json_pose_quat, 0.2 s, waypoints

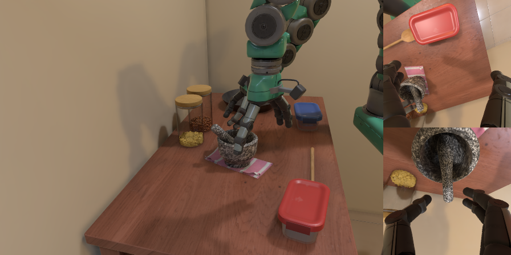R 603 -58 162, 58 16 -80, -27 96 0, 59, tips 0 -39 145, 12 37 147, -12 38 147. L 533 196 222, 0 0 -100, 64 77 0, 126, tips 0 89 137, 12 -88 138, -12 -88 138. Camera 607 798 520, 13 -90 -41, -99 -11 -6
{"right": {"position": [0.603, -0.058, 0.162], "rotation": [0.313, -0.131, 0.940, 0.044], "gripper": 0.059, "thumb": [0.000, -0.039, 0.145], "index": [0.012, 0.037, 0.147], "middle": [-0.012, 0.038, 0.147]}, "left": {"position": [0.533, 0.196, 0.222], "rotation": [0.001, -0.342, -0.940, 0.002], "gripper": 0.126, "thumb": [0.000, 0.089, 0.137], "index": [0.012, -0.088, 0.138], "middle": [-0.012, -0.088, 0.138]}}

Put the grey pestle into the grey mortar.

{"right": {"position": [0.571, -0.067, 0.189], "rotation": [0.283, -0.132, 0.949, 0.039], "thumb": [0.000, -0.038, 0.145], "index": [0.012, 0.039, 0.147]}, "left": {"position": [0.532, 0.196, 0.222], "rotation": [0.001, -0.342, -0.940, 0.001], "thumb": [0.000, 0.090, 0.136]}}
